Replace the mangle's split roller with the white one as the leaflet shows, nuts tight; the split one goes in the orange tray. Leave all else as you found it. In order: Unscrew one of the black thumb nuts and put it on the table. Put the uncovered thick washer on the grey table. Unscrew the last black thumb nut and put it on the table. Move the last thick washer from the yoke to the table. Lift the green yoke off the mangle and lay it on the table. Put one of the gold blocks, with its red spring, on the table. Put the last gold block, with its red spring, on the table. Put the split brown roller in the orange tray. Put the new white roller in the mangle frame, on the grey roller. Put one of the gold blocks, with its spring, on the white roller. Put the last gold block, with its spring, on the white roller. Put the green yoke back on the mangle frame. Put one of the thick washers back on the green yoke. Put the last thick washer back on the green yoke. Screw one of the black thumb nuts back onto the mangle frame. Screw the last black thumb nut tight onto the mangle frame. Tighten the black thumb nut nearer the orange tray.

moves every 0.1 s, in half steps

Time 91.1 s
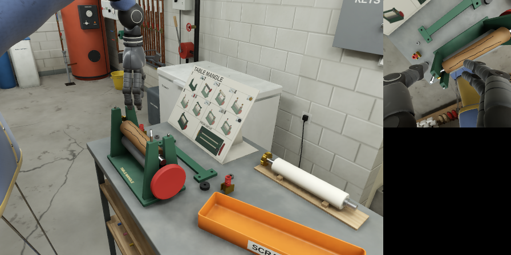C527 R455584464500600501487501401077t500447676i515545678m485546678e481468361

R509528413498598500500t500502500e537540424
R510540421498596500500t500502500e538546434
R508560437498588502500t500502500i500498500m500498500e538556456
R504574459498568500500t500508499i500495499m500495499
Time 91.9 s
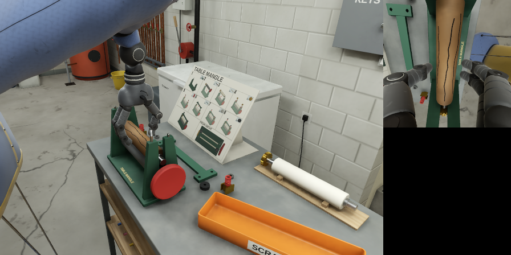C527 R458607445500600500417500445066t500454676i515543678m485543678e494487349

Rt500501500
hold
hold
hold
hold
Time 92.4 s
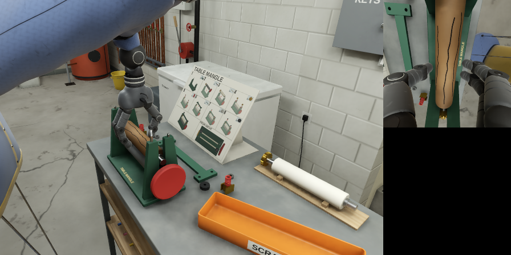C527 R458608445500600500417500444066t500455676i515544678m485543678e495488349

hold
R496498504
hold
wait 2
Rt500505500i500495500m500495500
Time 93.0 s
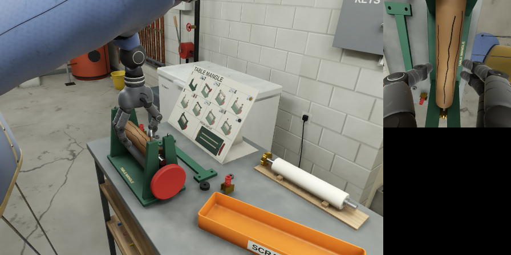C527 R458608445500600500417500444066t500455676i515544678m485543678e495488349

hold
Rt500505500m500495500
Rt500505500i500495500m500495500
Rt500505500i500495500m500495500
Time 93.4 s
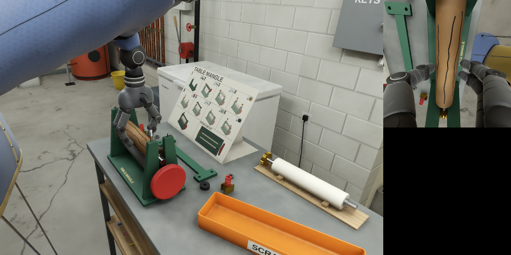C527 R458608445500600500417500444053t500461676i515538678m485537678e495488349

Rt500505500m500495500
Rt500499500i500495500m500495500
Ri500496500m500500501
Rt500499500i500495500m500501500
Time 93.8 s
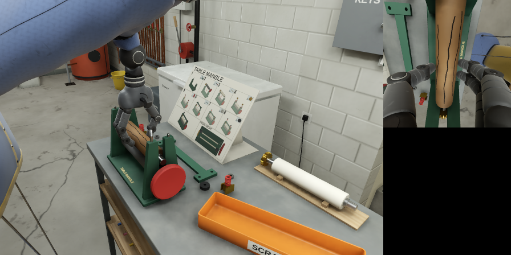C527 R458608445500600500417500444050t500461677i515533678m485534678e495488349

Rt500512498i500494499m500493499
Rt500525493i500485496m500482495
Rt500535487i500476492m500474492
hold
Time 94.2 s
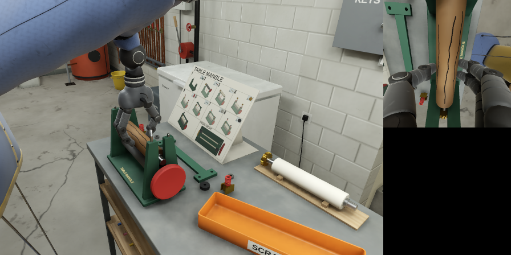C527 R458608445500600500417500444045t500465676i515533678m485533678e495488349

Rt500533488i500474492m500473492
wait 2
R498474502e491482493
R498448502
R496426502
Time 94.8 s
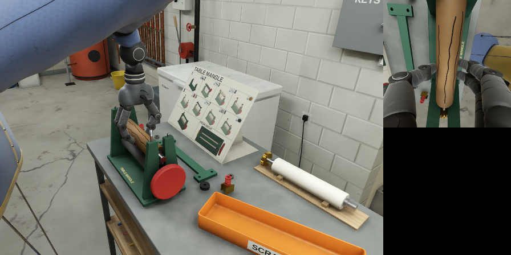C527 R458604445500600500417500444044t500465676i515533678m485532678e493484348

R496414500e466436477
R498412500e450416479
R498412500e453426477
R506412495e465448469
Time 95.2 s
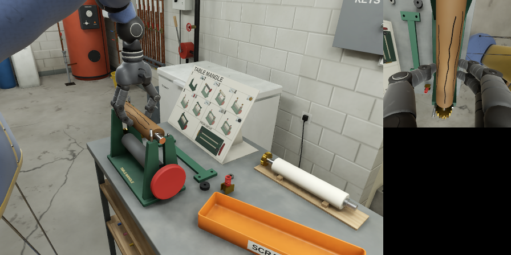C527 R457588445500600500417501444044t500465676i515532678m485532678e485470344

R519412488e472460459
R541422470e478470442
R559440452e469462429
R582464433e466464419
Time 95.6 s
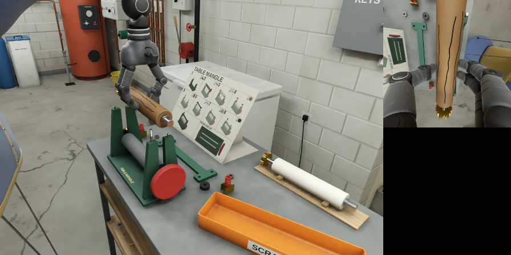C527 R466573439500600501417500444044t500465676i515532678m485532678e479462332

R597482422e477486416
R604494417498498498500e494510416
R604502417498496498500e500520424
R606502417500492498500e499520428
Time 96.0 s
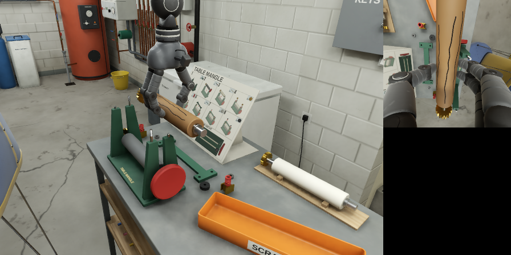C527 R487572421499600500418500443044t500465676i515532678m485532678e476462314

R604502417500488498500e497520432
R602506417500486498500e498520440
R602510417498484498500e501522448
R604516417498482496500e502524456
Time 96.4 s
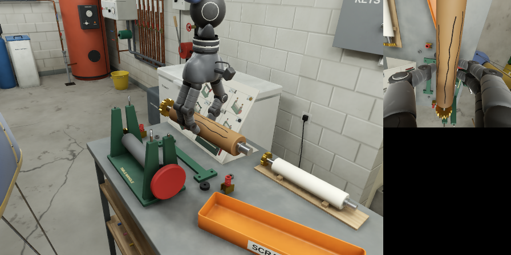C527 R509575403499600501424499435044t500465676i515532678m485532678e476466301

R602522419498482496500e504526461
R600528420500482498500e507528467
R599534422500482498500e511530471
R595546424500482496500e519546474
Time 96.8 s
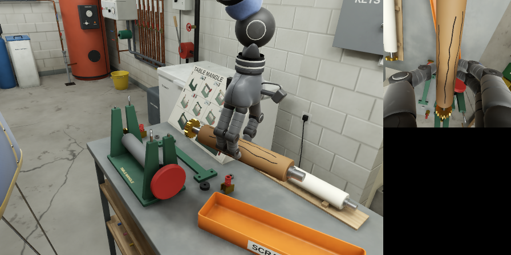C527 R531583386498600501433499426044t500465676i515532678m485532678e477472293

R591558428500484496500e528556477
R582576435498484496500e531560485
R569588447498484496500e531556493
R547594463500486496500e532560495
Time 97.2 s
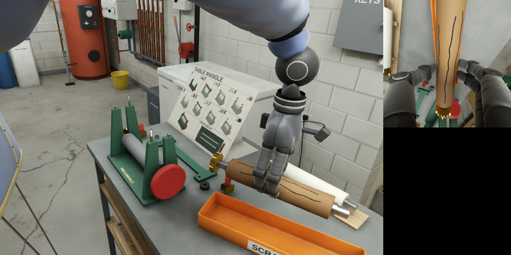C527 R549599372499600500443499418044t500465676i515532678m485532678e482483289

R528588477500488498500e533576487
R509570491
R502550498500496498500
R498522504
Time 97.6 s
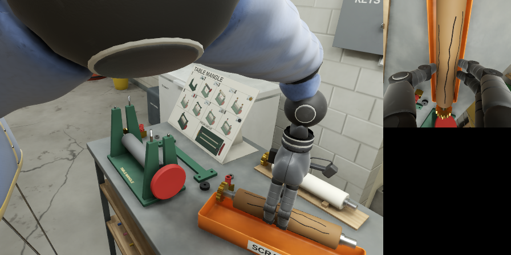C527 R553616368499600500447500415044t500466676i515533678m485532679e487495288

R496506502
hold
hold
hold
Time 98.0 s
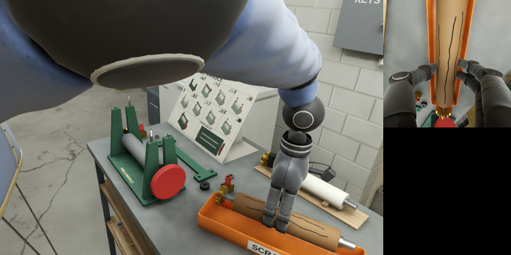C527 R553618368500600500448500415044t500466676i515533678m485532679e488496287

hold
R493512509
R489534513500498498500
R491548509e520548502
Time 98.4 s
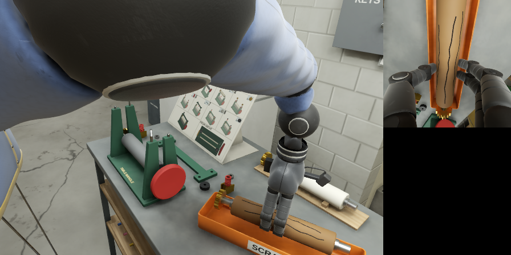C527 R552623370500600500449500414044t500466676i515533678m485532679e489498288

R494546505e521562492
R498534500e515550492
R498518500t500532489i500473491m500473491e510528501
R496502502e504510502
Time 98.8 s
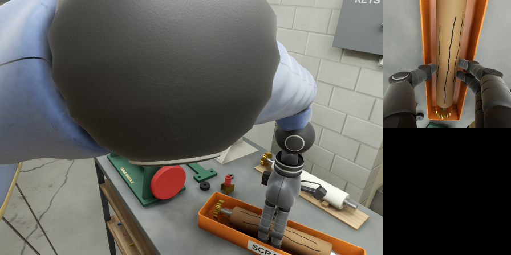C527 R552631369500600500448500414044t500466676i515533678m485532679e492507287

Re502504502
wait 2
R498498500t500524492i500480493m500479493
R498496500t500508498i500493498m500493498
Rt500499500i500501500m500501500
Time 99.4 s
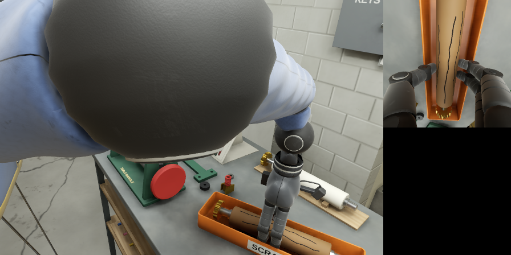C527 R552631370500600500448500414045t500465676i515533678m485533679e492507287

R498490502t500498500i500502500m500502500
R498464502t500496500i500504500m500504500
R500434504t500495500i500505500m500505500
R509414513500506500500t500491500i500509500m500510500
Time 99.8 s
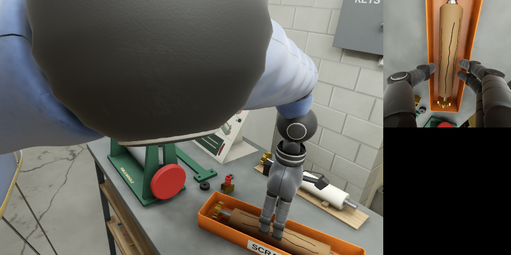C527 R553622370501600500448500414053t500461676i515537678m485537679e490504286

R527410529500512500500t500493500e502462540
R552420555500514500500e516464575
R572434577498516500500m500502499
R585452590498520500500
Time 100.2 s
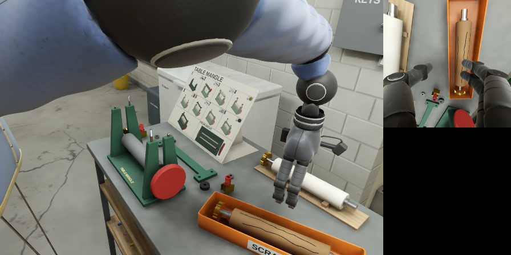C527 R565607382500600500439500421065t500455676i515543678m485544678e493496300

R592464595500522500500
R594476595500522498500
R594484595500520498500
R585490588500518498500
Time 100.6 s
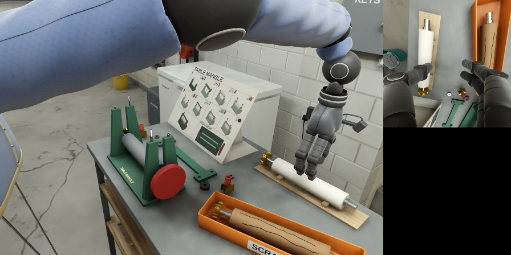C527 R585603402499600501428499431066t500455676i515543678m485544678e499499330

R578494581498516496500
R565506566498514496500
R549522551500510496500
R531538529500506496500
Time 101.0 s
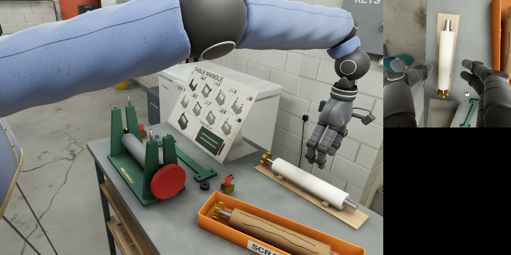C527 R598606415499600500422499438066t500455676i515543678m485544678e502508358

R511544511
R500540500500502498500
R496530498
R496518500
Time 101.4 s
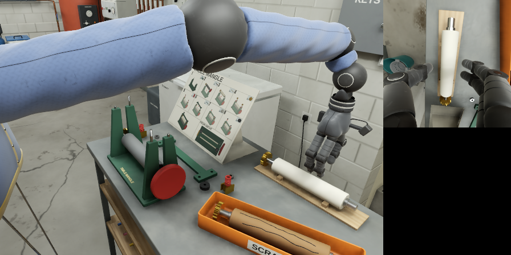C527 R599614415500600500421500439066t500455676i515543678m485544678e503514361

R496510500
R496504500
hold
hold
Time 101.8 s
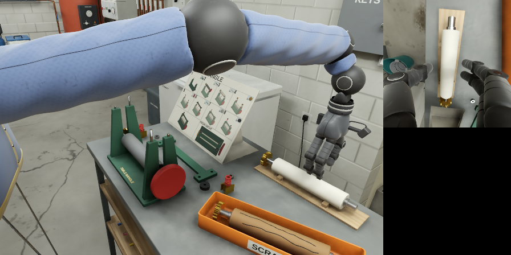C527 R599615416500600500421500439066t500455676i515543678m485544678e503515361

hold
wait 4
R494496499
hold
hold
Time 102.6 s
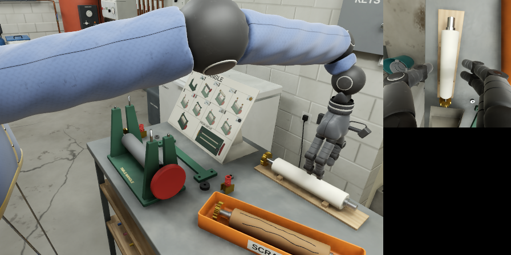C527 R599615415500600500421500439066t500455676i515543678m485544678e503515360

hold
R480508518
R463522534e500506502
R458542538
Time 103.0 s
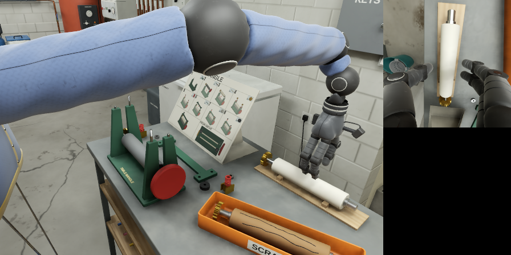C527 R596617419500600500421500439066t500455676i515543678m485544678e503514359

R467556529
R480562518500502500500
R491558507
R496540500
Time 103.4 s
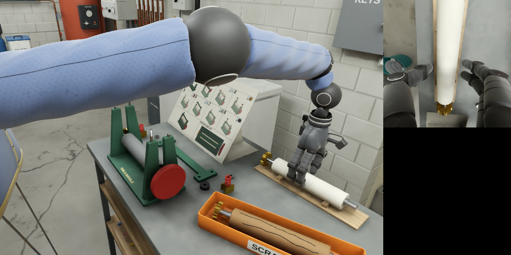C527 R592630423500600499420500439066t500455676i515543678m485544678e505520358

R496522500
R496506500
hold
hold
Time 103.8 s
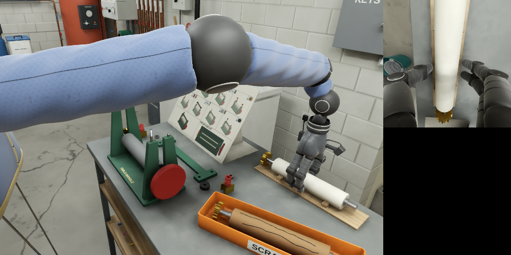C527 R592633423500600500420500439066t500455676i515543678m485544678e505522357

hold
Rt500505500i500495500m500495500
hold
Rt500505500i500495500
Rt500505500i500495500m500495500
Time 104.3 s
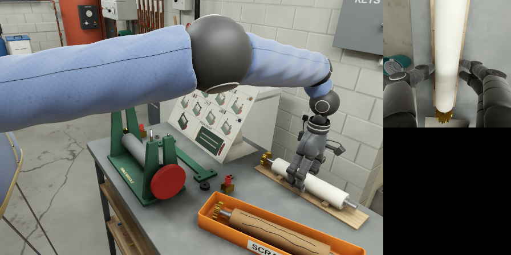C527 R592634423500600500420500439057t500460676i515539678m485540678e505522357

Rt500505500i500495500m500495500
Rt500505500i500494500
Rt500499500i500494500m500495500
Ri500499500m500495500
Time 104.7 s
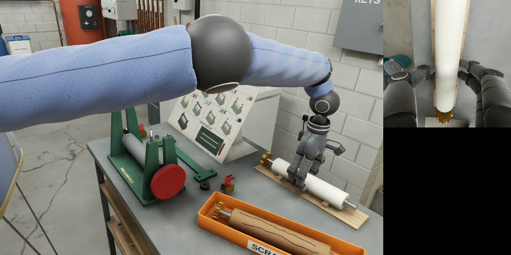C527 R592633423500600500420500439049t500462677i515534679m485535678e505522357

hold
Rt500508498i500495498m500497499
Rt500522495i500484496m500488497
Rt500532489i500476492m500479493
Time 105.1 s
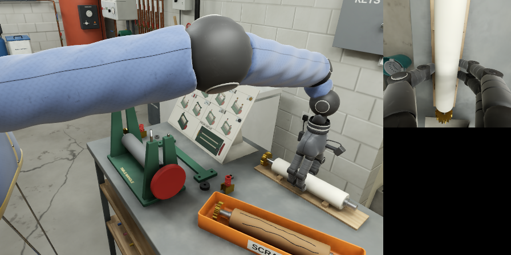C527 R592634423500600500420500439046t500464676i515532678m485533678e505522357

Rt500533488i500474492m500476493
Rt500533487i500473491m500475492
Rt500533488
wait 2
R496482500
R496466500
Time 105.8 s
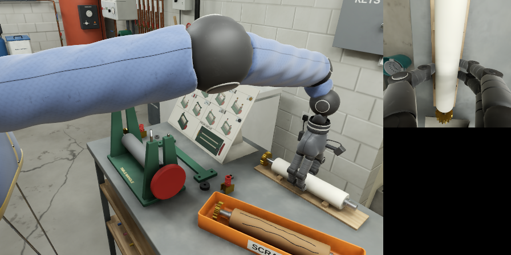C527 R592633423500600500420500439045t500465676i515532678m485533678e505522357

R494432503
R488400503
R474368505
R460358506e474412499
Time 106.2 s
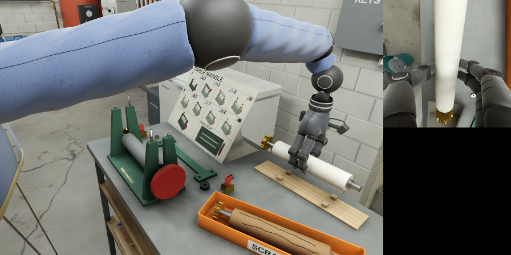C527 R589613423500600500420500439045t500465676i515532678m485533678e503511355

R439362510500502500500e471404489
R419376514e470412479
R401392516e465410473
R391404517e461410472
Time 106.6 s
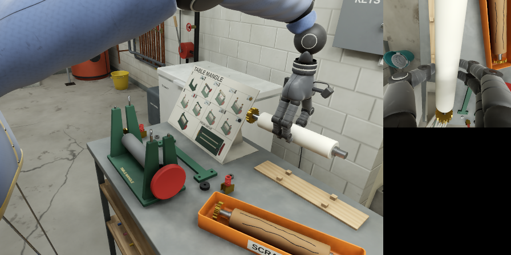C527 R575592425501600500420501440045t500465676i515532678m485533678e496490347

R379418520500502502500e457412474
R369428521e461428470
R364440522498502502500e469448469
R365450522e473458473
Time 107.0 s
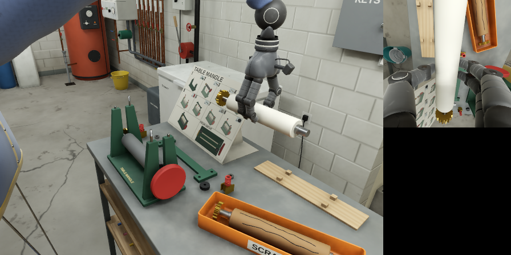C527 R545577430502600500419501441045t500465676i515532678m485533678e487474338

R364458524500502504500e464446482
R362464524500502504500e464450486
R356466525e475464486
R356472525e485480487
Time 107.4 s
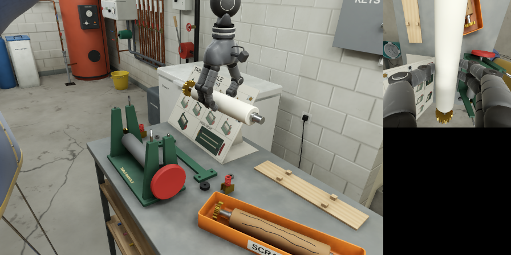C527 R517571435502600500418501442045t500465676i515532678m485533678e480464333

R358478524500502502500e487484493
R358482524e490488499
R358484524e490488505
R356488525500502504500e491490513
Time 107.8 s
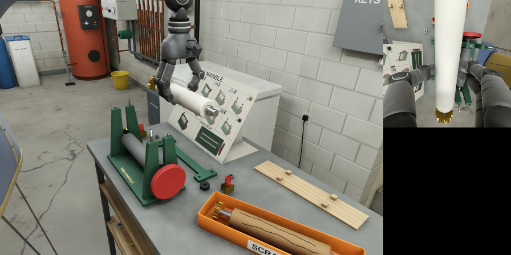C527 R492569439502600500418502443045t500465676i515532678m485533678e477460332

R356492525e492490521
R360496526e497494528
R380512522e503502532
R405530518e511514533
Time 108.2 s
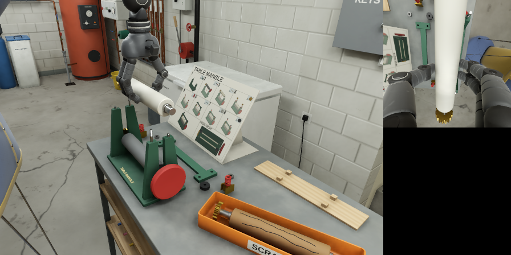C527 R462571444502600500417502444045t500465676i515532678m485533678e475457337

R445546510e519526528
R476548504e524532520
R492532503e519526508
R496512502500502502500e510514503
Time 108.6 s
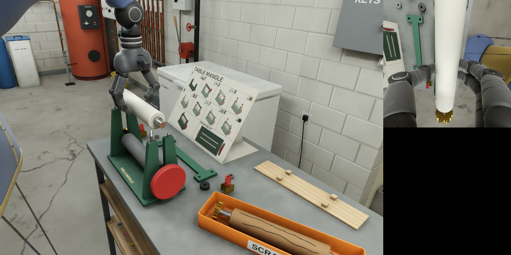C527 R458580445501600500417500444045t500465676i515532678m485533678e479462342

Re502504500
hold
hold
hold
